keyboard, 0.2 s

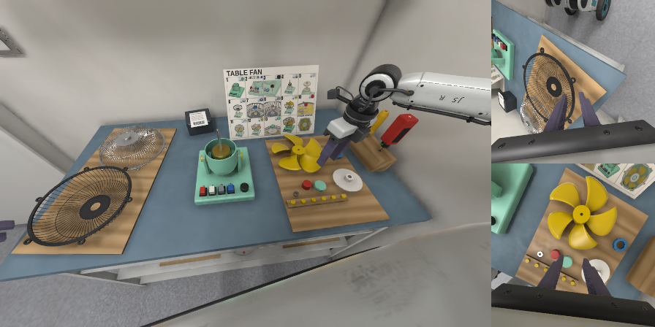R 278 414 370, -3 100 5, 89 1 45, 48. L -629 436 139, 38 84 39, -59 54 -59, 29. Base. Head -15 50. Camera 535, 0 76 65, 100 0 0

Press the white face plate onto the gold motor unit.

R> d51 f22 s4 k1 q1 l1
